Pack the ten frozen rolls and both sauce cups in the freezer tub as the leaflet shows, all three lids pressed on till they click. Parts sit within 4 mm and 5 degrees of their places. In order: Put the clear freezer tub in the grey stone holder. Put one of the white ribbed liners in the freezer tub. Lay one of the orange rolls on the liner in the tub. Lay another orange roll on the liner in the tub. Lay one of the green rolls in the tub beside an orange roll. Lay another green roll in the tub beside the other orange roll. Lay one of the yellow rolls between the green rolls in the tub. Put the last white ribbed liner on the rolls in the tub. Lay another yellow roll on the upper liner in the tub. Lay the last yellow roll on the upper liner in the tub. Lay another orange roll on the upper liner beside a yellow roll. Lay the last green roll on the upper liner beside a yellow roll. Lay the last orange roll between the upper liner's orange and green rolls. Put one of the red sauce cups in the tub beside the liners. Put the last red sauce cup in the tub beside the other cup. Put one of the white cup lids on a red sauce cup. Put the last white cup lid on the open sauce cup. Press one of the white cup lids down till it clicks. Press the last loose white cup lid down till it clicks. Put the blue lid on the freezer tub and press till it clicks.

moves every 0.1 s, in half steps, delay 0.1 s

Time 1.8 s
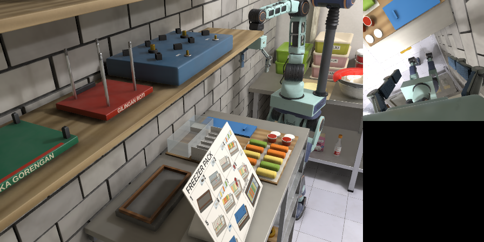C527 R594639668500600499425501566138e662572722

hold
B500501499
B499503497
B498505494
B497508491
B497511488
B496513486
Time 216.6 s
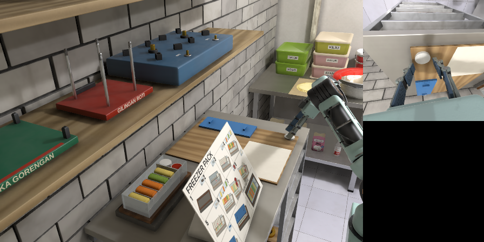C527 R623692589451586512476500403059e619610505

hold
hold
R498500501499500498460
R500500500499500498460
R500500500500500500460
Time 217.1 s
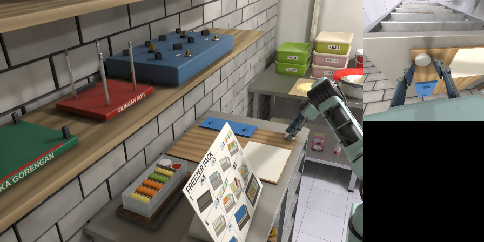C527 R623693589451587512476500403057e618611505

R500500500500500500460
R500500500500500500490
R500500500500500500490
R500500500500500500490
hold
R500500500
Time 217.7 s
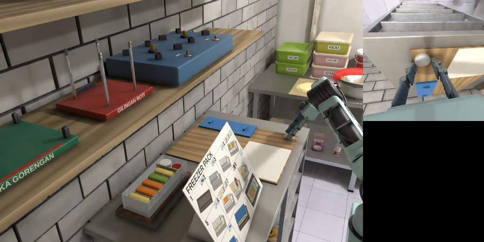C527 R623693589452587512476500403048e618611505

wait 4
R500478500
R497458499
R486446492
R466450484500496500500
R438462468500492500500e459468469
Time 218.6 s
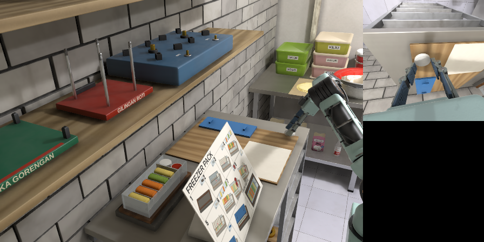C527 R622686589452587512476500403048e618607503

R414474457500490500500e445468461
R404484452498488501500e444468457
R401484451498488501500e449470457
R402486450498488501500
R400486450497488499500
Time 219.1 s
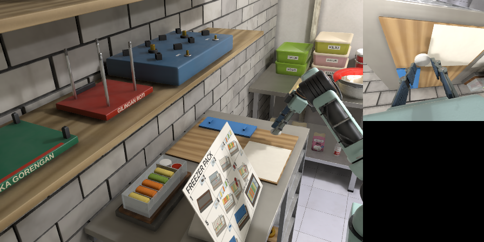C527 R600679578450586508484500401048e605598492

R400486450498486501500
R400486450498486501500
R402488450498488501500e461486456
R402488450498488501500
R400488450498488501500
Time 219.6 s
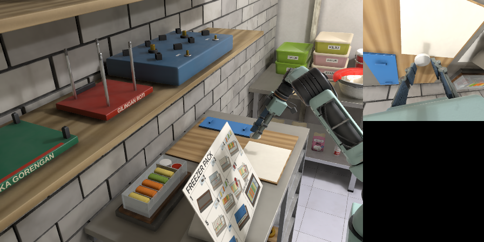C527 R573675564450586501496499400048e594592480

R402488450500488500500
R402486450500488500500
R401486449498488501500
R401488449498488501500e470500464
R402488450499490503500e469504465
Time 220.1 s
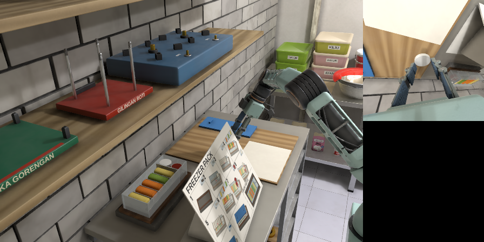C527 R546672550450586494508498400048e586589469

R400488447499488503500
R401490449499488503500
R403490448501490502500
R404490442501490502500
R410486436501490502500
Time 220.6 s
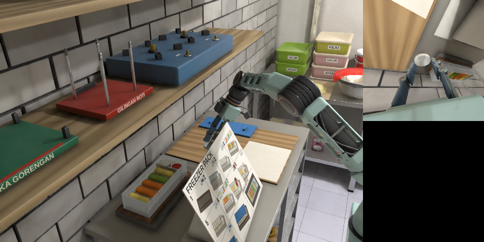C527 R519669536450586489518497402048e579591461

R415484433501490502500e477506463
R423482430502492499500
R434484433503494498500
R454488449503496501500
R471496466
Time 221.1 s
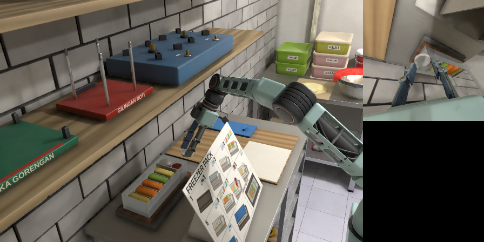C527 R497665517452587486526499403048e573592451

R485500484500498500500
R494500494
hold
hold
R500500500
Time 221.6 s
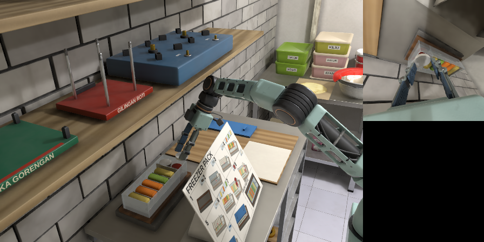C527 R493664513452587486527500404048e572591448

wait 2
R491508496
R481518493499500503500
R476528492
R477530493499500503500
R485524495
R496518498
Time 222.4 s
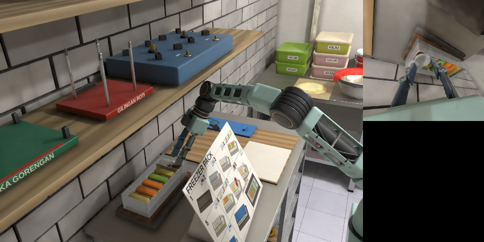C527 R488669511451586486527500404048e570594449

R500510500
hold
hold
hold
hold
R500504500502500499510
